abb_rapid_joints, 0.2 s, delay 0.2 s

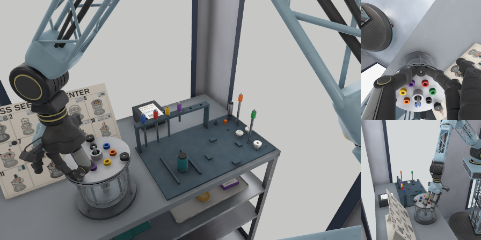R joints -25 42 31 104 -31 41 16, 504 503 196, 1 3 -100, 55 84 4, 18, tips 0 -21 174, 30 94 176, 0 20 177, -30 95 176. Torso joints 647. Camera 2 285 690, 81 -12 -58, -16 -99 -1
MoveAbsJ [-25.2,41.8,31.2,103.7,-30.8,41.0,16.2], vmax, fine, tool0;
g_MoveTo 18.4;
Set_thumb [0.0,-21.4,174.4];
Set_index [30.3,94.4,176.2];
Set_middle [0.0,20.3,177.5];
Set_ring [-30.3,95.5,175.8];
Set_torso [646.8];

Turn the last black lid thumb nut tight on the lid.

MoveAbsJ [-25.9,41.5,30.3,103.8,-30.1,40.8,19.0], vmax, fine, tool0;
g_MoveTo 3.7;
Set_thumb [0.0,10.5,158.3];
Set_middle [0.0,-30.9,145.1];
Set_ring [-30.3,95.0,175.9];
